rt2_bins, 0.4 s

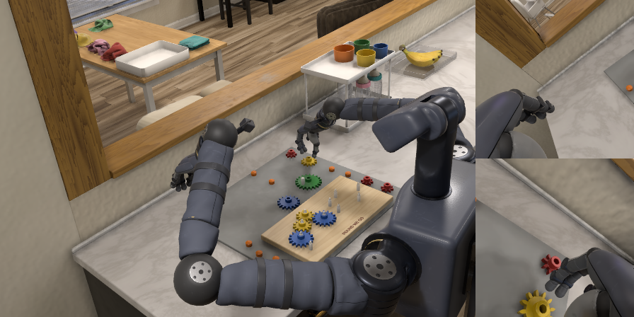R 638 -486 56, 0 0 -100, 97 -23 0, 34, tips 15 22 124, 24 71 126, 7 71 125, -10 40 66, -21 39 59. L 540 159 320, 0 0 -100, -99 13 0, 96, tips 15 12 123, 21 -106 124, 4 -106 125, -13 -107 122, -28 -104 102. Base. Camera -274 998 1109, 55 -66 -52, -80 -59 -10

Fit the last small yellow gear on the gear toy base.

0 128 128 114 128 128 128 206 128 134 128 128 120 128 128 121 128 128 128 128 128 128 128 128 128 128 128 128 128 0 128 128 128 128 128 128 128 128 128 128 128 128 128 128 128 128 128 128
